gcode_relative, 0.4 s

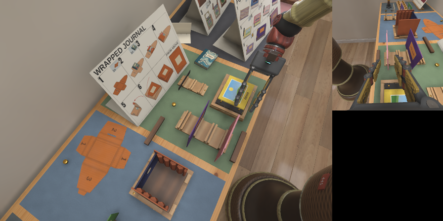R 537 -70 153, -10 76 -64, 99 13 0, 41. Base. Camera 551 351 747, 29 -34 -89, -79 -61 -3

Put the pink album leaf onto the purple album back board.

G91 G1 X0.2 Y2.7 Z-2.1 A0.0 B0.0 C0.0 S22.8
